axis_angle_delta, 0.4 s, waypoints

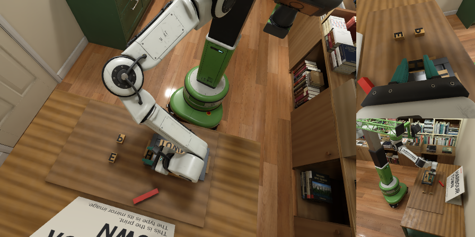R 778 10 93, 6 -76 -65, -98 -16 10, 41. Base. Camera 862 155 794, -38 -16 -91, -49 87 6

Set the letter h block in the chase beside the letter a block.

position: -1.5 2.8 -1.7; rotation: -0.03 0.35 0.94 5.7; gripper: 3.1
base: 0.0 0.0 0.0
